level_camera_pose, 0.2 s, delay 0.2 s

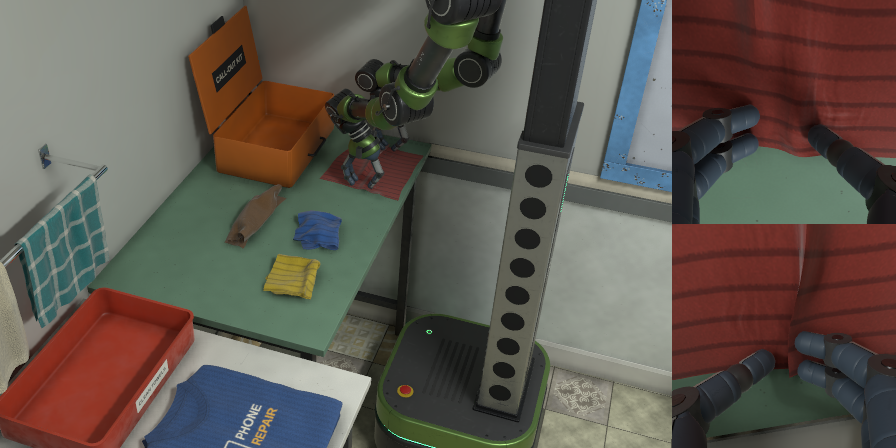R 173 1385 2216, -1 100 4, -90 -3 44, 15, tips 0 -15 142, 12 16 144, -12 17 144. L 86 1383 2024, -2 100 1, 90 2 -44, 35, tips 0 26 145, 12 -26 146, -12 -26 146. Base. Camera 1401, 1 60 80, 100 -1 0
R543846804499600504410497544015t500500500i500500500m500500500 L522846756498600501590502456035t500500500i500500500m500500500 B500500500

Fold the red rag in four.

R543846804499600504410497544035t500488504i500510503m500508502 L522846756497600501590503456020t500489498i500508499m500508499
